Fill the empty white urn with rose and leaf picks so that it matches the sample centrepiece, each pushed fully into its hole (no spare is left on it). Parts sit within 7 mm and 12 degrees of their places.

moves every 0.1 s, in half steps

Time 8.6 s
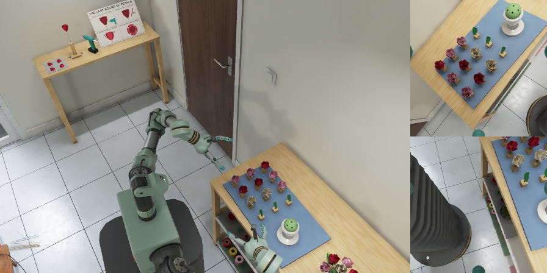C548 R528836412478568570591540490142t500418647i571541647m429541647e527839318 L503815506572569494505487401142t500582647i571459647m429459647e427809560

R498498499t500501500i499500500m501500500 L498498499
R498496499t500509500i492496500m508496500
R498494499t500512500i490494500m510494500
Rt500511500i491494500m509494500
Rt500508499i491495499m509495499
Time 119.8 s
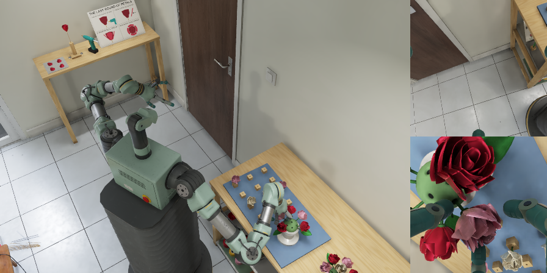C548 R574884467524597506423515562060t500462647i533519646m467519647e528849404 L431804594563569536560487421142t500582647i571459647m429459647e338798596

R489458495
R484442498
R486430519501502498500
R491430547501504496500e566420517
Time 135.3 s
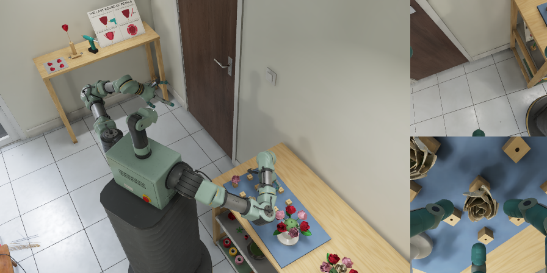C548 R565897514511599495578494563060t500462647i533519647m467519647e547848448 L431804594563569536560487421142t500582647i571459647m429459647e338798596

R501542498
R501542498
R501536498
R498526499
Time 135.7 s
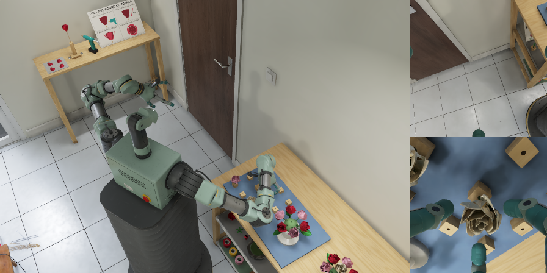C548 R566903514511599495578494563060t500462647i533519647m467519647e545852448 L431804594563569536560487421142t500582647i571459647m429459647e338798596

R498514499
hold
hold
Rt500504500i496498500m504498500
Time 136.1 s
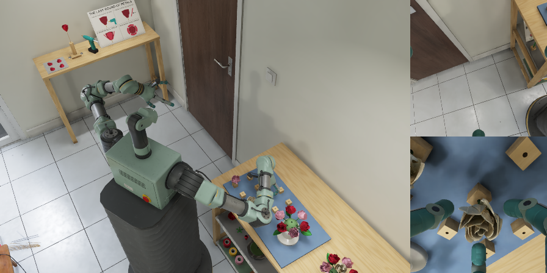C548 R565905514511599495578494563060t500462647i533519647m467519647e544853448 L431804594563569536560487421142t500582647i571459647m429459647e338798596

Rt500508500i493496500m507496500
Rt500504499i494497498m505497499
Rt500502500i497498500m502499500
Rt500501500i498499500m502499500
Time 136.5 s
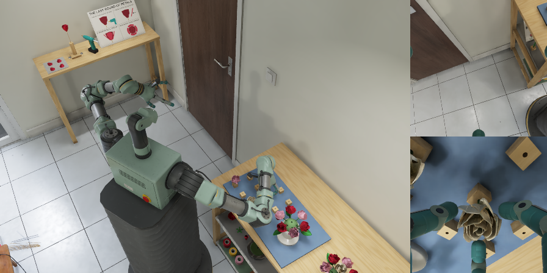C548 R565905514511599495578494563050t500467646i528516647m471517646e544853448 L431804594563569536560487421142t500582647i571459647m429459647e338798596

Rt500506499i494497499m506497499
Rm506496498
Ri494496498
hold
